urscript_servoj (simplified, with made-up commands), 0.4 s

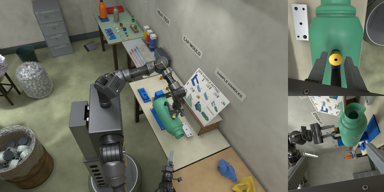R joints 3 47 -25 107 -29 28 -55, 443 -186 238, 36 93 0, 0 0 -100, 110. L joints 103 13 -119 92 -64 12 -100, 546 128 259, 0 0 -100, -100 -3 0, 33. Torso joints 843. Base. Camera 145 -686 1505, 12 64 -76, 99 -15 3
right: servoj([0.0506, 0.8274, -0.4386, 1.8619, -0.5083, 0.4951, -0.9602])
right: rq_move(0)
left: servoj([1.7956, 0.2254, -2.0748, 1.6026, -1.1144, 0.2075, -1.7446])
left: rq_move(179)
set_torso([0.843])
set_base([0.000, 0.000, 0.0000])

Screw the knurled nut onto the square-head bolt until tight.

right: servoj([0.0513, 0.8268, -0.4393, 1.8605, -0.5086, 0.4956, -0.9609])
left: servoj([1.7278, 0.2555, -1.9509, 1.5830, -1.2288, 0.1523, -0.8529])
set_base([0.000, 0.000, -0.0001])
